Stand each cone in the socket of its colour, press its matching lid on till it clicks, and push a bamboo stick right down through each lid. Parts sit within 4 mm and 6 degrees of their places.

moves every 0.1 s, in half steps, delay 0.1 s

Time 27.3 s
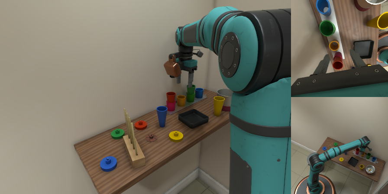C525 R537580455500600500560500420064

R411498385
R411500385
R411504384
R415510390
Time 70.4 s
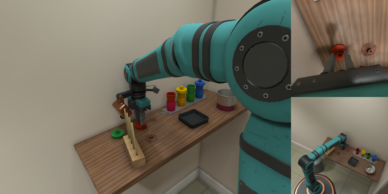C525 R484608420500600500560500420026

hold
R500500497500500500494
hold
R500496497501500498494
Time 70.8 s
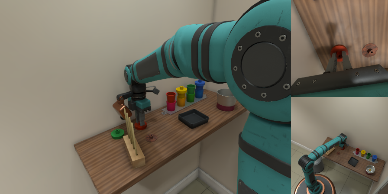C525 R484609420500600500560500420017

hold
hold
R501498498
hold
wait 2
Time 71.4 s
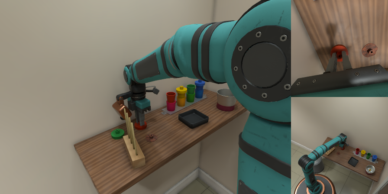C525 R484609420501600500560500420017

hold
R501498498
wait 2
R501482498
R504460501
R514428505
R526404515
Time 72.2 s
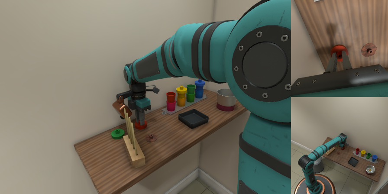C525 R484607420501600500560500420017

R546394532
R567396547
R584412562500500500500
R595428573
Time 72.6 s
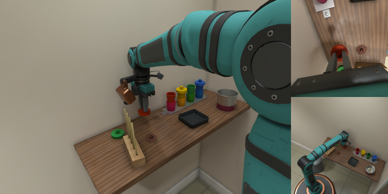C525 R492589426500600500560500420017

R599446581
R603458586
R603470589
R599484588
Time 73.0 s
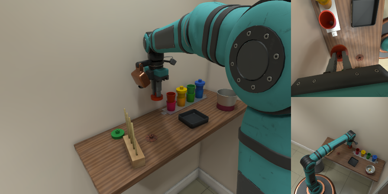C525 R506581438500600500560500420017

R581500575
R561516558
R537522535
R518522516
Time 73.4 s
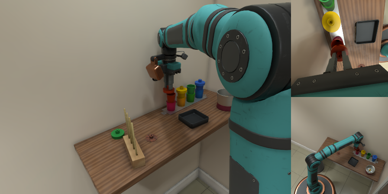C525 R522581452500600500560500420017

R506514505
hold
hold
hold
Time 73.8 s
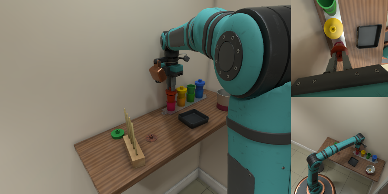C525 R523583454500600500560500420017

hold
R498502496
R497508498
R497514498
R498518499
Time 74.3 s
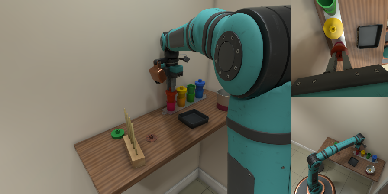C525 R523584454500600500560500420017

R500522497
R501526496
R501530496
R500536497
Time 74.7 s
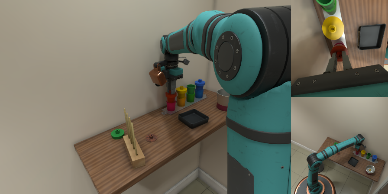C525 R523587454500600500560500420017

R498538499
R498540499
R498542499
hold
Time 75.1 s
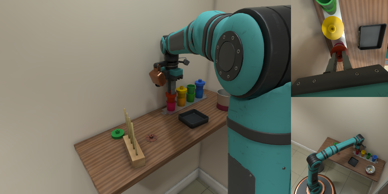C525 R523588454500600501560501420017

hold
R500520497499500502512
R500500497
R500496497
hold
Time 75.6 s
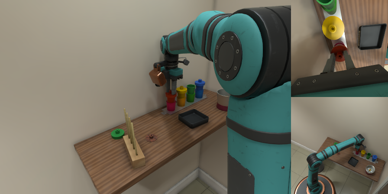C525 R523588454500600500560500420029

R501496496500500500500
hold
R501496496
hold
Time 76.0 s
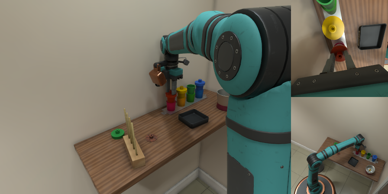C525 R523588454500600500560500420029

hold
hold
hold
hold
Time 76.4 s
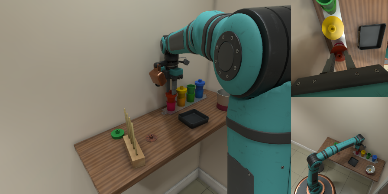C525 R523588454500600500560500420029

R500478497
R495460494
R476442475
R452438454
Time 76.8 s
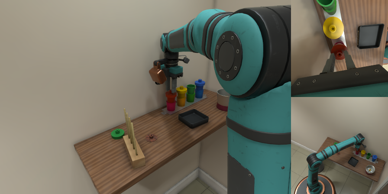C525 R523584453500600500560500420029

R424450428
R404468414
R393490406
R390504406
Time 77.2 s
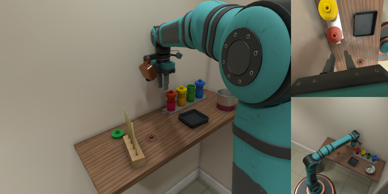C525 R510577442500600500560500420029

R387514407
R386518408
R385524410
R384526411
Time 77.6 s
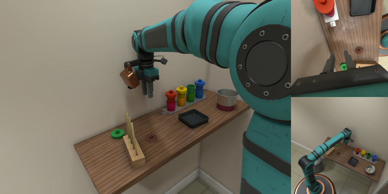C525 R489580426501600501560500420029

R383534416
R385544420
R392560427
R403572436
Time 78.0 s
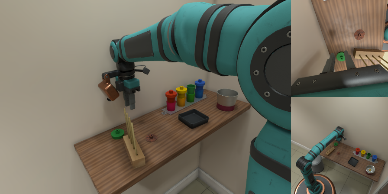C525 R471587413501600501560500420029

R426578452
R451574469
R475558484
R490540490
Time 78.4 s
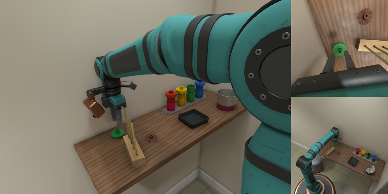C525 R461598407501600500560500420029

R496520495
hold
hold
hold
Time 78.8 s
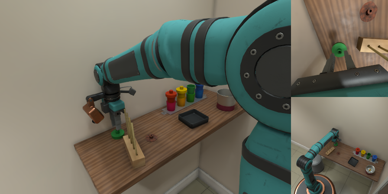C525 R460602406500600500560500420029

hold
R501504498
R501512498
R501524498
R500528500
R500528500
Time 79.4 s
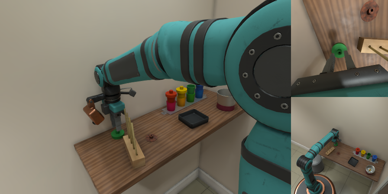C525 R460604406500600500560500420029

R501522498500500500494
R501514498
R501506498500500500494
hold
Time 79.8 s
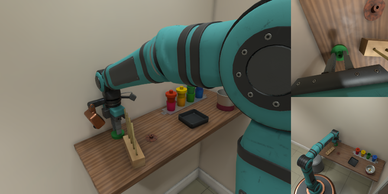C525 R460609406500600500560500420018

R501500498500500500494
hold
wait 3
R501484498
R503464500
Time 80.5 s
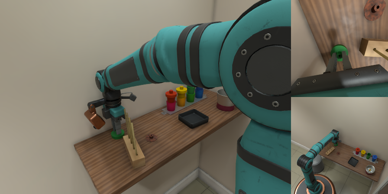C525 R460609406500600500560500420017

R512430507
R528404516
R552394531
R572398544
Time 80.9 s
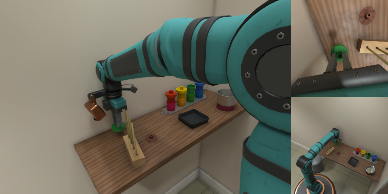C525 R462598408500600500560500420017

R590414557
R601430565
R608446570
R612458573
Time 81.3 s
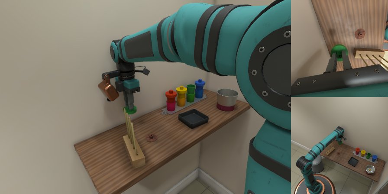C525 R477584417499600500560500420017

R614468575
R616472579
R615476580
R614476582
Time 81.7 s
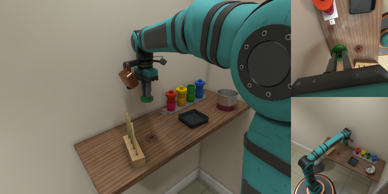C525 R495578430499600500560500420017

R614476582
R614476582
R612476583
R611476582
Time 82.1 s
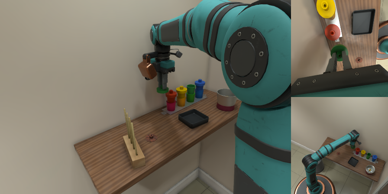C525 R514575444499600500560500420017

R610480584
R610482584
R610488587
R608496585
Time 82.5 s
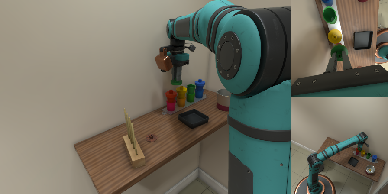C525 R532572458500600500560500420017

R604514582
R596532576
R571548558
R547556537
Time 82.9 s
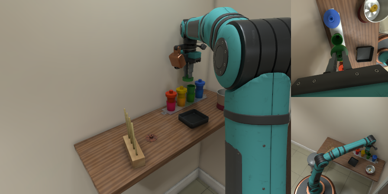C525 R549575472500600500560500420017

R522546517
R509532504
R503516500
hold
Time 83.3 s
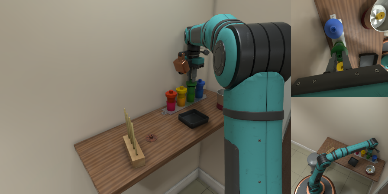C525 R554583476500600500560500420017

hold
R500498497
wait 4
R498496496
hold
hold
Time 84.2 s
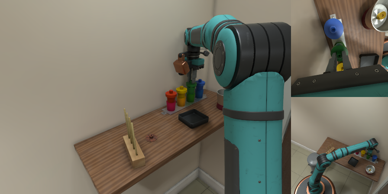C525 R554583476500600500560500420017

R500496497
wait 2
R501502498
R501508498
R501514498
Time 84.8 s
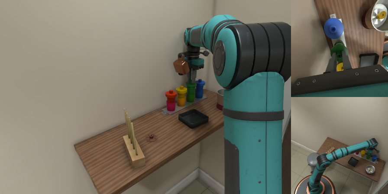C525 R553583476500600500560500420017

R500516497
R500520497
R500526497
R500528497
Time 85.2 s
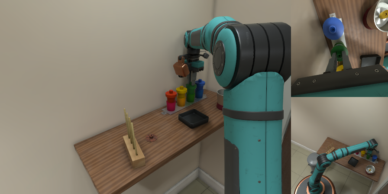C525 R553587476500600500560500420017

R500532497
R498534499
R500534500
hold
hold
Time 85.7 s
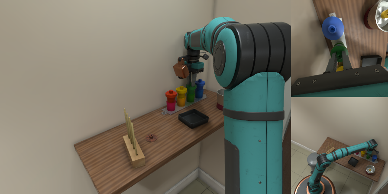C525 R553588476500600501560500420017

hold
R500514497499500502512
R500498497
R500494497
hold
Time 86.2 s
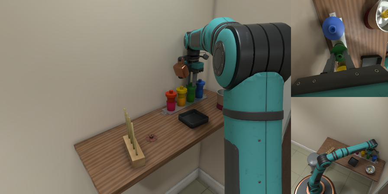C525 R553588476500600500560500420029

R501494496
hold
hold
hold
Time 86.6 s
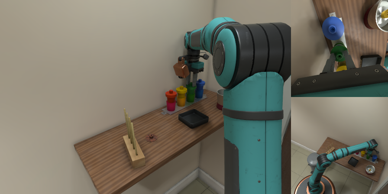C525 R553587476500600500560500420029

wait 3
R500480497
R495460494
R481436476501494498500
R462422457501490498494
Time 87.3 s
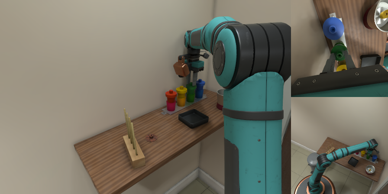C525 R553584476499600500560500420029

R439422432500482500500
R424434415500478500500
R412452402500474500496
R410464397500474500500
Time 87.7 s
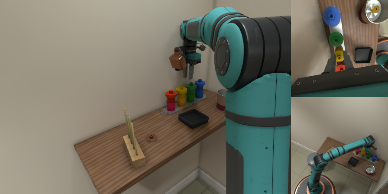C525 R545573467500600500566500425023

R405472394500472500500
R405478394499472501500
R405482395499472501500
R405484395498472501500
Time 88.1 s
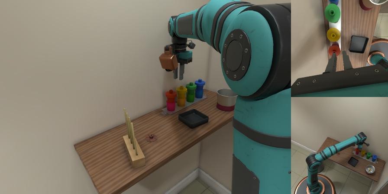C525 R528568448500600500578500438019

R404484395500472500500
R404484394500472500500
R405484393500472500500
R405484394499472503500
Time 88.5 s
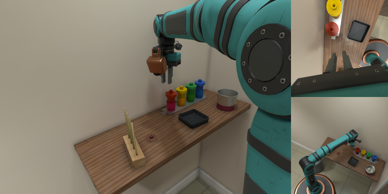C525 R514566433501600500586500449019

R404484393499472503500
R404486393499472503500
R403488394498472501500
R405490393498472501500
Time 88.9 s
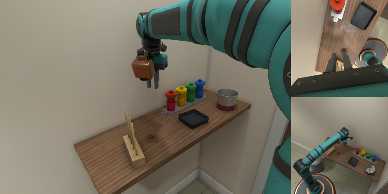C525 R498564416500600500593500464019

R405494395500472500500
R410498400500474500500
R422506415500476502500
R439514433498482502500
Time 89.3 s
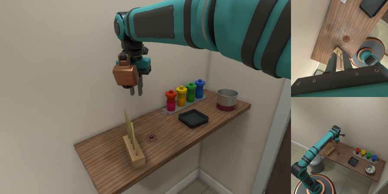C525 R482564399501600501598499479019

R460518456498488502500
R478518475
R490512487
hold
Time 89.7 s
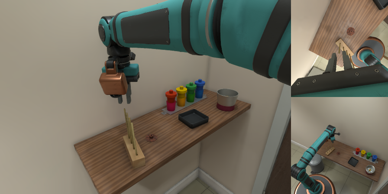C525 R474566390500600500599500487019

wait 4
R502498500
hold
hold
R502508498
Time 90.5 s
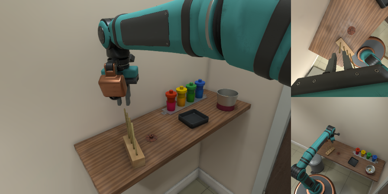C525 R474567390500600500599500488019

R503520496
R505536495
R505544495
R506544497
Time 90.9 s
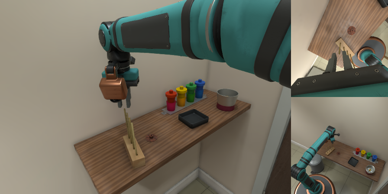C525 R474570389500600500599500488019

R504534498
R504520498
R502508498
hold
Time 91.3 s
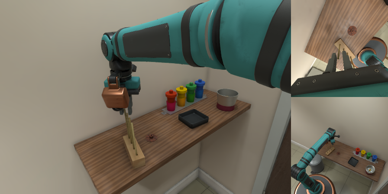C525 R474577389500600500599500488019

hold
R502500498500500500481
hold
hold
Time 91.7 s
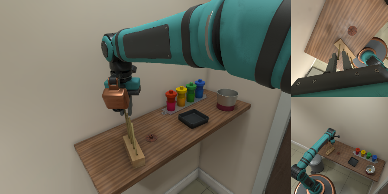C525 R475577389500600500599500488004

hold
R500498500
hold
hold
hold
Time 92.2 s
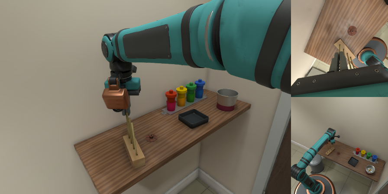C525 R475577389500600500599500488004

R502480498
R502458498
R502424500
R506400503
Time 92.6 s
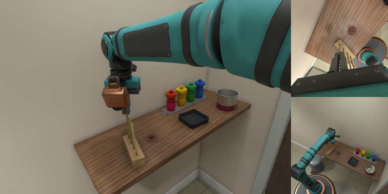C525 R475575389500600500599500488004

R525396525500506500500
R550406548500512500500
R574426573500518500500
R588444590500522500500
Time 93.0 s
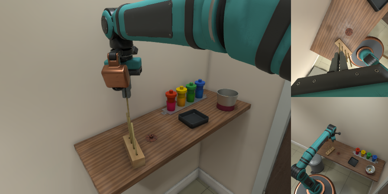C525 R478559392500600500599500485004

R597460599502524498500
R601470603502524498500
R604476602501524498500
R604480603502526499500
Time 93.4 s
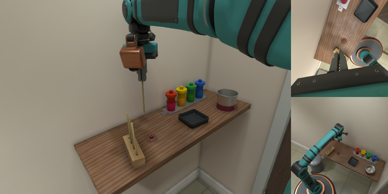C525 R492551408499600500596500473004

R602482604502526499500
R604484605501526497500
R603484605501526497500
R603484603501526497500
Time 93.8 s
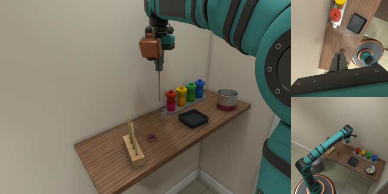C525 R509548425499600500591501459004

R602484604502526499500
R603482601500524500500
R602482602500524500500
R603482603500524500500
